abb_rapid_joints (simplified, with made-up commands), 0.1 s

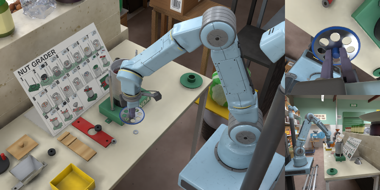R joints -27 17 2 119 -14 51 -39, 417 194 144, 0 0 -100, 81 -58 0, 13. Torso joints 503. Base. Camera -159 844 1091, 45 -55 -70, -78 -63 0
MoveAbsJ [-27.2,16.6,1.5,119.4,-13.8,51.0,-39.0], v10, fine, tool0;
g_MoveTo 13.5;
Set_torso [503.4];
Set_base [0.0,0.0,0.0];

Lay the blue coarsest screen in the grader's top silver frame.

MoveAbsJ [-24.1,12.6,1.1,114.8,-16.7,61.5,-45.8], v400, fine, tool0;
g_MoveTo 0.0;
Set_base [0.0,-0.1,0.0];
